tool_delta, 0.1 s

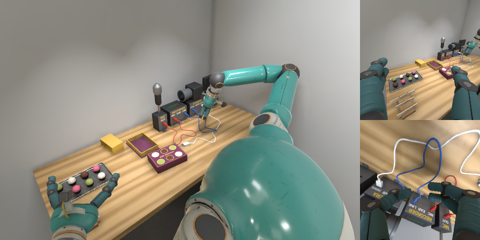R 115 574 978, -19 92 33, -36 25 -90, 28, tips 0 -23 129, 12 22 130, -12 22 130. L -249 412 378, -20 7 98, 98 8 20, 126, tips 0 75 145, 12 -74 147, -12 -74 147. Base. Camera 669, -1 53 85, 100 2 0

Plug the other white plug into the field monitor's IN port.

R489540493491503473501t500500500i500500500m500500500 L500500500 B500500500
